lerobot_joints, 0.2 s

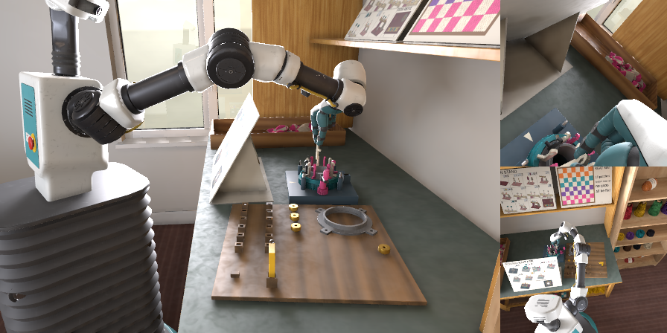R joints -42 135 58 14 71 77, 575 -402 184, 2 7 -100, 46 89 8, 0, tips 15 38 124, 16 56 125, 7 45 63, -10 42 56, -22 42 50. Torso joints 237. Base. Camera -241 -1035 477, 62 71 -34, 75 -66 -2
{"j1.pos": -41.7, "j2.pos": 135.2, "j3.pos": 58.2, "j4.pos": 14.1, "j5.pos": 70.8, "j6.pos": 76.6, "grip.pos": 0, "thumb_x.pos": 15.3, "thumb_y.pos": 37.9, "thumb_z.pos": 124.3, "index_x.pos": 16.3, "index_y.pos": 55.8, "index_z.pos": 125.4, "middle_x.pos": 6.5, "middle_y.pos": 45.5, "middle_z.pos": 62.8, "ring_x.pos": -10.1, "ring_y.pos": 42.4, "ring_z.pos": 55.9, "little_x.pos": -22.1, "little_y.pos": 42.2, "little_z.pos": 50.5, "t1.pos": 237.1, "forward.pos": 0.0, "left.pos": 0.0, "turn_left.pos": 0.0}

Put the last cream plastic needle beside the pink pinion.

{"j1.pos": -38.6, "j2.pos": 133.0, "j3.pos": 66.9, "j4.pos": 13.8, "j5.pos": 54.5, "j6.pos": 85.4, "grip.pos": 0, "thumb_x.pos": 16.7, "thumb_y.pos": 48.8, "thumb_z.pos": 121.0, "index_x.pos": 17.9, "index_y.pos": 44.8, "index_z.pos": 121.3, "middle_x.pos": 6.5, "middle_y.pos": 45.4, "middle_z.pos": 62.6, "ring_x.pos": -10.6, "ring_y.pos": 41.9, "ring_z.pos": 56.6, "little_x.pos": -21.7, "little_y.pos": 42.2, "little_z.pos": 50.3, "t1.pos": 237.0, "forward.pos": -0.1, "left.pos": -0.1, "turn_left.pos": 0.0}
